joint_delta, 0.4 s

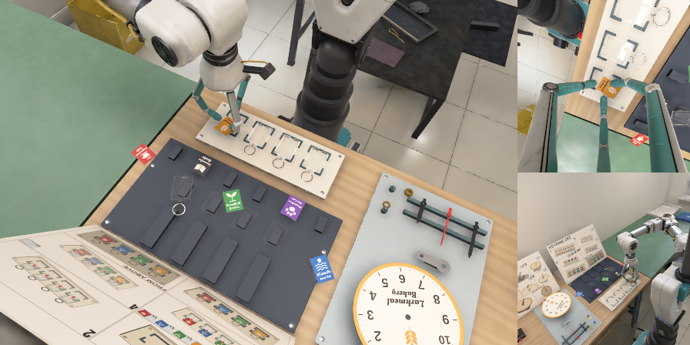R joints 95 47 -94 127 -87 90 -94, 336 -120 28, -12 -3 -99, 99 -11 -12, 31, tips 0 -23 198, 18 11 198, -20 11 198. Torso joints 260. Camera 739 167 644, -45 -23 -87, -51 86 4

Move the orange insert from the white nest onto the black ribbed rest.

R491500495499488494500507t500497502i504502501m497501502
